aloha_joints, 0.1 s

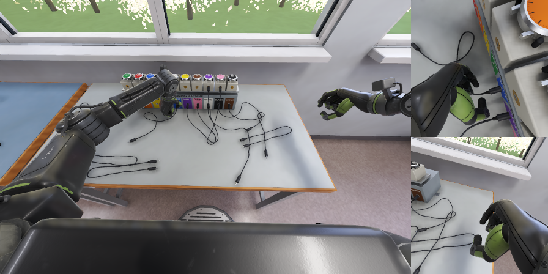R joints 111 93 -111 106 93 -42 29, 471 -413 191, 14 41 -90, 98 -16 8, 13, tips 17 27 106, 17 67 108, 6 43 74, -10 40 66, -21 39 60. L joints 69 26 -73 72 53 -90 151, 616 166 46, 36 -41 -84, 13 -87 48, 13, tips 18 -27 107, 17 -67 108, 6 -43 74, -10 -41 64, -22 -40 58. Torso joints 451. Base. Head 1 56. Camera 95 -1 559, 56 1 -83, 2 -100 0
[1.199, 0.447, -1.266, 1.255, 0.923, -1.566, 2.636, 0.14, 0.018, -0.027, 0.107, 0.017, -0.067, 0.108, 0.006, -0.043, 0.074, -0.010, -0.041, 0.064, -0.022, -0.040, 0.058, 1.934, 1.618, -1.938, 1.855, 1.626, -0.737, 0.506, 0.14, 0.017, 0.027, 0.106, 0.017, 0.067, 0.108, 0.006, 0.043, 0.074, -0.010, 0.040, 0.066, -0.021, 0.039, 0.060, 0.451, 0.000, 0.000, 0.000, 0.021, 0.970]

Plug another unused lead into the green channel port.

[1.189, 0.566, -1.252, 1.467, 0.921, -1.560, 2.597, 0.13, 0.018, -0.027, 0.106, 0.017, -0.067, 0.108, 0.006, -0.043, 0.074, -0.010, -0.041, 0.065, -0.022, -0.040, 0.059, 1.934, 1.618, -1.938, 1.855, 1.626, -0.737, 0.505, 0.14, 0.017, 0.027, 0.106, 0.017, 0.067, 0.108, 0.007, 0.044, 0.074, -0.010, 0.040, 0.066, -0.021, 0.039, 0.059, 0.451, 0.000, 0.000, 0.000, 0.021, 0.969]
